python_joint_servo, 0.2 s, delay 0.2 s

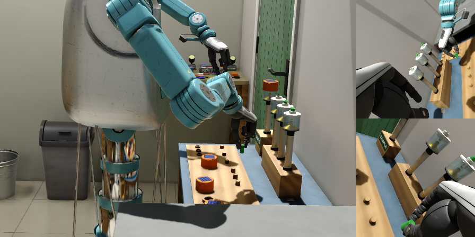R joints 41 34 -75 116 17 -67 50, 382 -55 901, 0 0 -100, 86 51 0, 1, tips 15 34 125, 16 57 126, 7 44 65. L joints 28 101 -51 130 126 -18 -54, 343 293 1063, 17 -20 -97, -60 76 -26, 6, tips 15 -32 124, 16 -62 126, 6 -43 74. Torso joints 411. Base. Camera 133 -1652 1404, 3 97 -26, 100 -2 3
right.servo_j([0.713, 0.591, -1.314, 2.022, 0.299, -1.163, 0.866])
right.gripper.move(0.001)
right.move_thumb(0.015, 0.034, 0.125)
right.move_index(0.016, 0.057, 0.126)
right.move_middle(0.007, 0.044, 0.065)
left.servo_j([0.489, 1.769, -0.892, 2.277, 2.194, -0.308, -0.941])
left.gripper.move(0.006)
left.move_thumb(0.015, -0.032, 0.124)
left.move_index(0.016, -0.062, 0.126)
left.move_middle(0.006, -0.043, 0.074)
torso.move(0.411)
base.move(0.000, 0.000, 0.000)

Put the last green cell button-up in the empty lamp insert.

right.servo_j([0.908, 0.409, -1.241, 1.924, 0.515, -1.285, 0.755])
right.gripper.move(0.000)
right.move_thumb(0.016, 0.047, 0.121)
right.move_index(0.018, 0.045, 0.122)
right.move_middle(0.007, 0.045, 0.063)
left.servo_j([0.490, 1.769, -0.892, 2.277, 2.195, -0.308, -0.942])
